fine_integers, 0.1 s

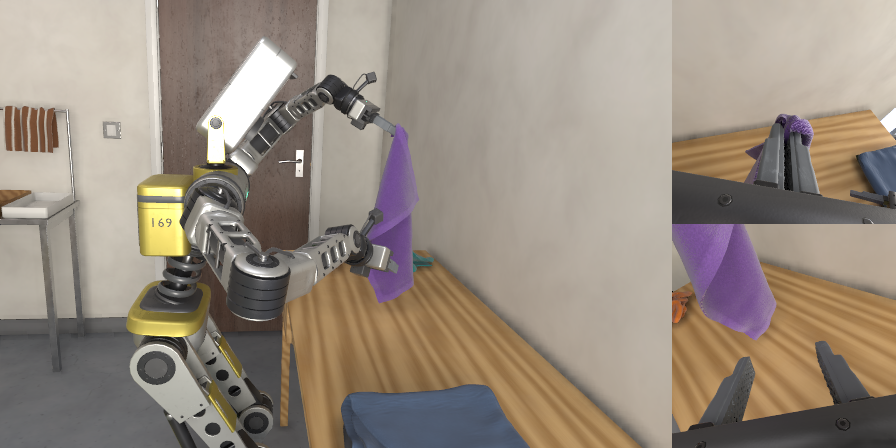R 425 -113 992, 55 69 -47, 79 -62 1, 60. L 491 112 1286, 81 -35 -47, -39 -92 0, 3. Base. Camera 167 -1209 1363, 13 96 -24, 99 -12 5
42505,-11331,99225,-21259,-10353,-12856,5963,49098,11158,128596,24815,-5133,14863,305,0,0,0

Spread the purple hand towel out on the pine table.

42494,-11319,99225,-21257,-10358,-12856,5963,49078,11161,128618,24802,-5151,14870,113,-8,0,0
